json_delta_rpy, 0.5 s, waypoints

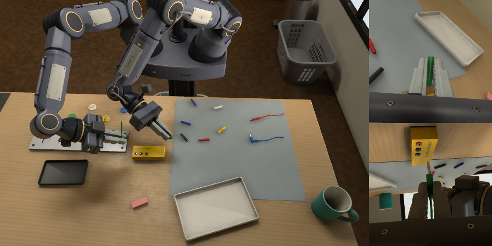R 594 -98 114, -28 73 -62, -95 -31 7, 7. L 548 40 93, 50 79 -34, 86 -40 32, 8. Camera 1022 158 825, -58 -7 -81, -12 99 0

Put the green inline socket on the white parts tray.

{"right": {"position": {"x": 13.3, "y": -6.8, "z": -32.1}, "rotation": {"roll": 9.4, "pitch": -1.1, "yaw": -3.9}, "grip": 0.00}, "left": {"position": {"x": 82.2, "y": 84.0, "z": -4.5}, "rotation": {"roll": -13.3, "pitch": 13.7, "yaw": -1.4}, "grip": 0.00}}
